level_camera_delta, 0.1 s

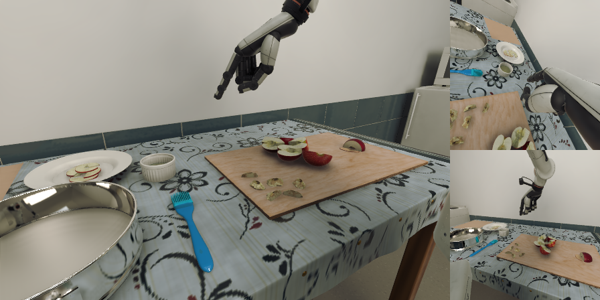R 79 74 596, 0 100 0, -95 0 30, 0, tips 37 101 148, 32 167 169, 9 61 106, -14 57 94, -30 55 86. Camera 273, -1 35 94, 100 2 0

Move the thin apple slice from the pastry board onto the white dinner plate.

R500500499500500500500t500500499i500500500m500500500r500500500l500500500
